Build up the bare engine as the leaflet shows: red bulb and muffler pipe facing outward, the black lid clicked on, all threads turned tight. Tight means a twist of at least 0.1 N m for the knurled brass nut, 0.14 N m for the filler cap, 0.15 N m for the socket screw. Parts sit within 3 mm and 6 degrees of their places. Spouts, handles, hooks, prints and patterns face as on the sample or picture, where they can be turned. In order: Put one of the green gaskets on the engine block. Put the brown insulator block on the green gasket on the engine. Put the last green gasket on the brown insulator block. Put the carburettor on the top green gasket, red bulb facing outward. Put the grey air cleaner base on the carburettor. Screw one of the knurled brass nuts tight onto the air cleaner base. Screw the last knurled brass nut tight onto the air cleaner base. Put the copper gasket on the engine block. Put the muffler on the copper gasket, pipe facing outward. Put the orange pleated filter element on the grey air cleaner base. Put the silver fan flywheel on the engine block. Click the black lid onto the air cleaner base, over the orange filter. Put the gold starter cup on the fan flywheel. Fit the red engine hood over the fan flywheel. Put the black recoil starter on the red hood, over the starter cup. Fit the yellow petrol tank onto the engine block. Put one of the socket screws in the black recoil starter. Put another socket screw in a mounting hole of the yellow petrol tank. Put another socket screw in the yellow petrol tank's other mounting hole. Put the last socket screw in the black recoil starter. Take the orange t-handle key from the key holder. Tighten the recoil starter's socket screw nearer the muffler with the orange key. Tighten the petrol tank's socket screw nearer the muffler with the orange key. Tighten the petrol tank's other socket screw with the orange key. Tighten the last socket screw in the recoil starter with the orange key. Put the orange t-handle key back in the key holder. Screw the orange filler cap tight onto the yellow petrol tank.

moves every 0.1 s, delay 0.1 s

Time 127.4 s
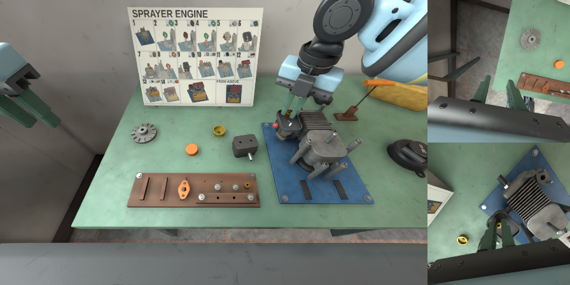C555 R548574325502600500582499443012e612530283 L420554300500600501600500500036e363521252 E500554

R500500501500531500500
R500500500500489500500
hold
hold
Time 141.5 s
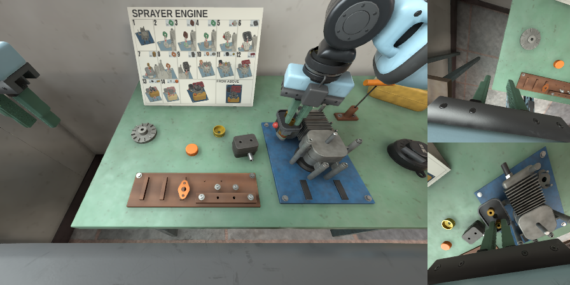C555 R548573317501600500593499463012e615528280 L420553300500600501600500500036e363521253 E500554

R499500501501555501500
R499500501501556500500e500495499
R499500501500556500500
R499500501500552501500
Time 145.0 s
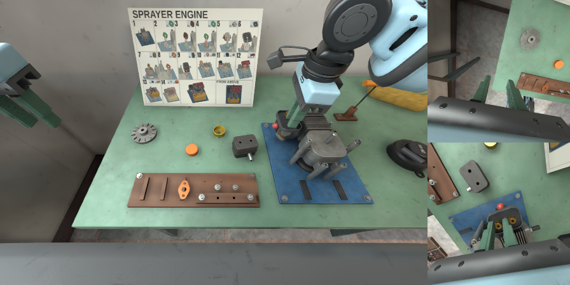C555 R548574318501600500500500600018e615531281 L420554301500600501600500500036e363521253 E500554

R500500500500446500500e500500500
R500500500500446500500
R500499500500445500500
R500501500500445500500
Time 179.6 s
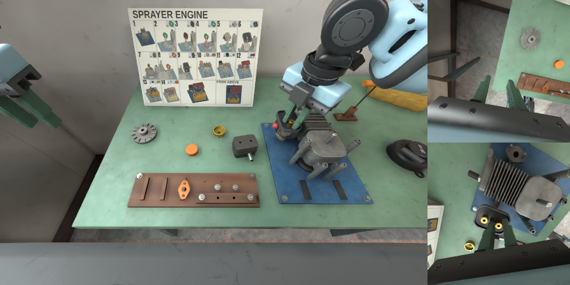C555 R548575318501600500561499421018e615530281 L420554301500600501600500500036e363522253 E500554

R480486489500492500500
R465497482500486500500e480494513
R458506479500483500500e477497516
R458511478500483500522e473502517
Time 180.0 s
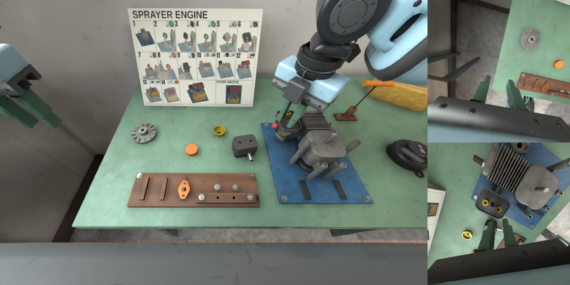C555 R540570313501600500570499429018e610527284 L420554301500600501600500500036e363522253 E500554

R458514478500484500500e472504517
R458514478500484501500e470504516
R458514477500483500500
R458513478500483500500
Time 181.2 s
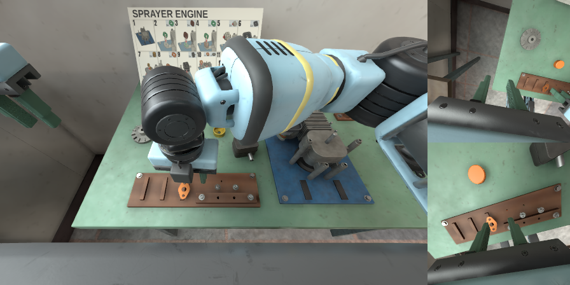C555 R485587284500600500600500496040e561533300 L420554300500600501600500500036e363521253 E500555

R494507497500497500500
hold
hold
hold
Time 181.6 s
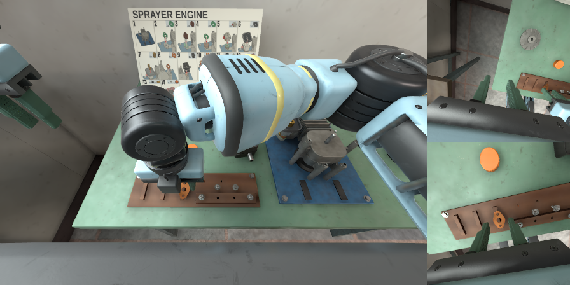C555 R481590281501600500600499503040e556535299 L420554301500600501600500500036e363522253 E500554

R500508500
R500515500
R500513500
R500508500
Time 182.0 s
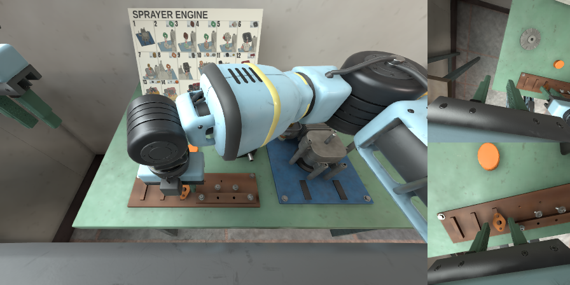C555 R481594281500600500600500503040e556537299 L420554301500600501600500500036e363522252 E500554

R500504500
hold
hold
R500500500500500500493
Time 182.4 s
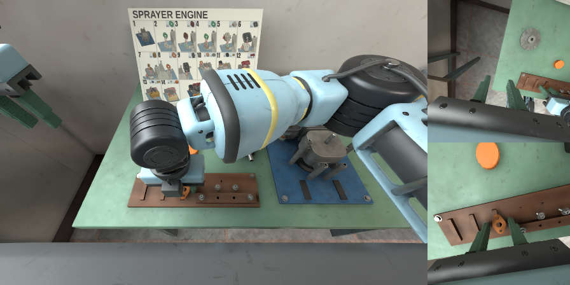C555 R481596281500600500600500503040e556538299 L420554301500600501600500500036e363522252 E500554

hold
R500500500500500500493
hold
R500500500500500500493
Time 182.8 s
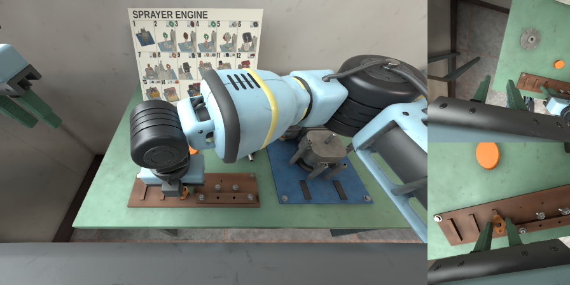C555 R481596281500600500600500503028e556538299 L420554301500600501600500500036e363522252 E500554

hold
hold
R500500500500500500504
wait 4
R502488500
R506477502
R521474508
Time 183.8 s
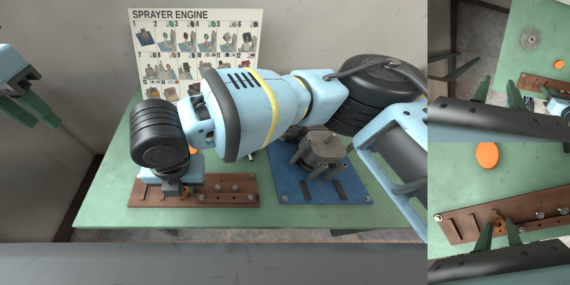C555 R481594281500600500600500503028e557537299 L420554301500600501600500500036e363522252 E500554

R537475515
R547478519e550489497
R549482519e553488493
R548483519
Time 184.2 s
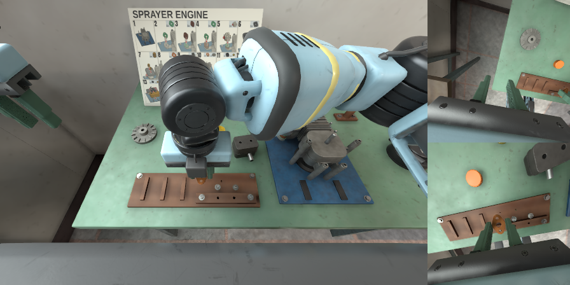C555 R495583287500600500600500503028e572531299 L420554300500600501600500500036e363521252 E500554

R548482519
R549484519
R549483520500501500500
R549483519
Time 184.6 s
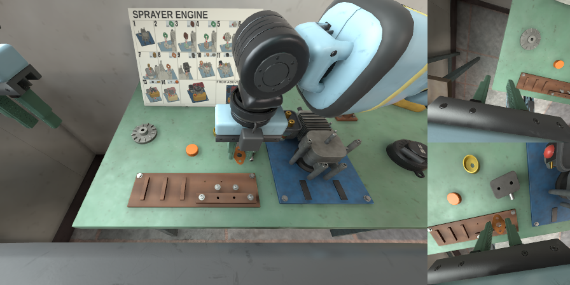C555 R516576296500600500600500503028e593529293 L420554301500600501600500500036e363522252 E500554

R549483519
R549484520
R549486520e532497477
R550493520e530499476
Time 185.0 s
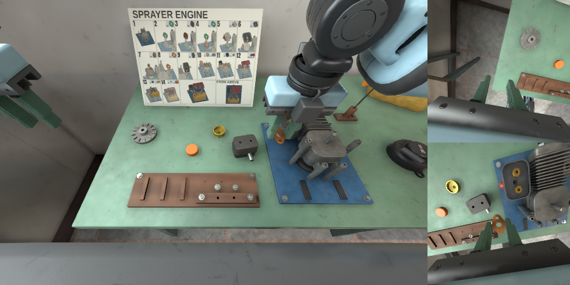C555 R538568304500600500600500502028e611529284 L420554301500600501600500500036e363522252 E500554

R550500520e527503476
R551505520
R551506520
R551507520
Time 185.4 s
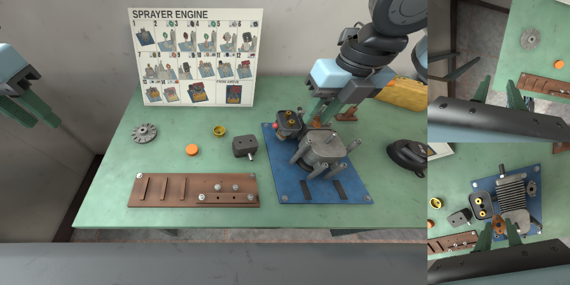C555 R560567313500600500600500502028e623530273 L420554300500600501600500500036e363522252 E500554

R549510520
R539522516500500499500
R527532511e507509491
R514530506
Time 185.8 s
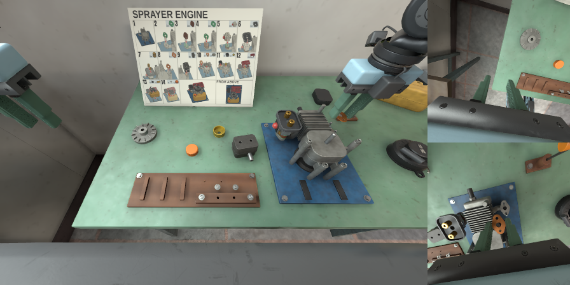C555 R580573322500600499600500502028e630534265 L420554301500600501600500500036e363522253 E500554

R505521502
R500511500
hold
hold
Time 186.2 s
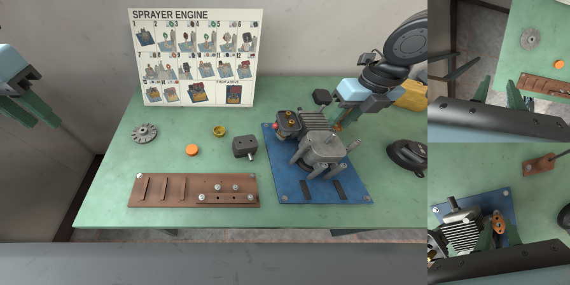C555 R584583323501600499600499502028e631537263 L420554301500600501600500500036e363522253 E500554

hold
R500501500
R500502501
R500503501
R499503500
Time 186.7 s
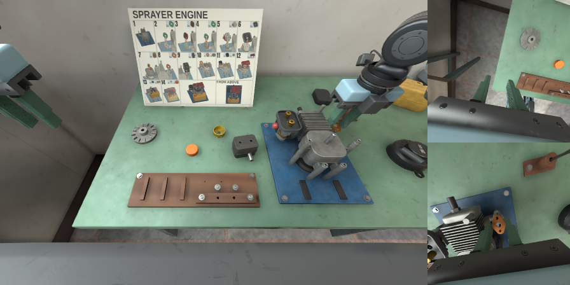C555 R583583323501600499600499502028e631537263 L420554301500600501600500500036e363522253 E500554

R500504500
R500504500
hold
hold
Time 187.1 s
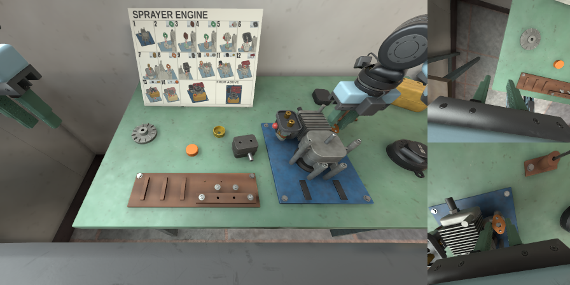C555 R583585323501600499600499502028e631538263 L420554301500600501600500500036e363522253 E500554

hold
R500505500
R500510500
R501509500
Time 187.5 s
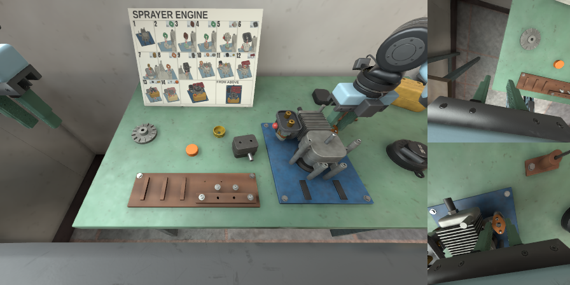C555 R583586323501600499600499502028e631538263 L420554301500600501600500500036e363522253 E500554

R500506500500499500510
R500502500500499500507
R500501500500500500500
hold
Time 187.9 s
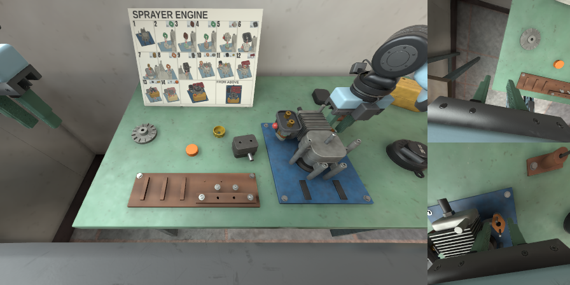C555 R583588323501600499600499503035e631539263 L420554301500600501600500500036e363522253 E500554

hold
hold
R500488500
R500475500
R499461500
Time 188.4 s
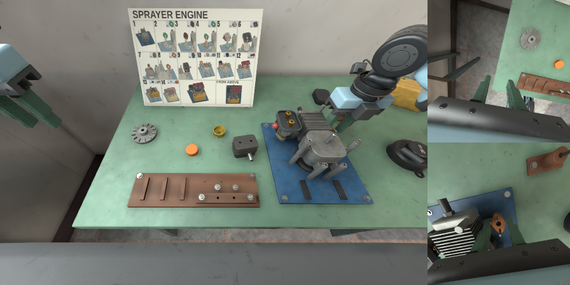C555 R583587323501600499600499502035e631539263 L420554301500600501600500500036e363522252 E500554

R495454499e496481505
R479461496500498500500
R462475493500496500500
R452486492500496500500
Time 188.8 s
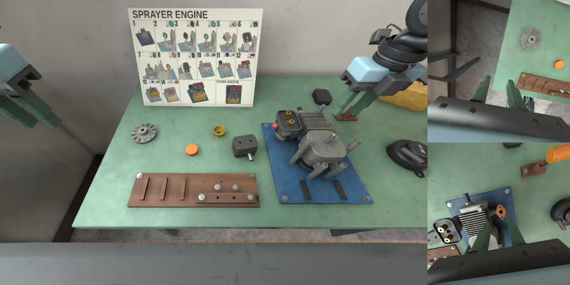C555 R580569323501600500600499503035e629532266 L420554301500600501600500500036e363522253 E500554

R448492492500496500539
R447496492500496500500e475492526
R447499491500495500500e473492524
R447500491500495501500
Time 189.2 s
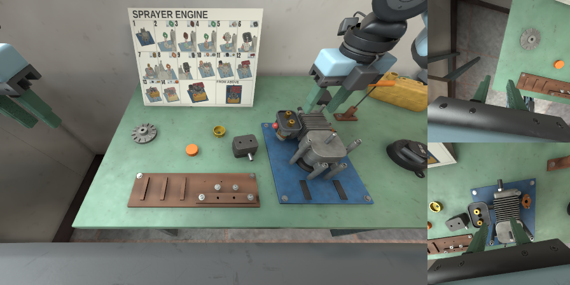C555 R558565319501600500600499510055e619529276 L420554301500600501600500500036e363521252 E500554

R448502491499496501500
R449508492500496500500
R452516492500496500500
R460529494500497500500e473511516
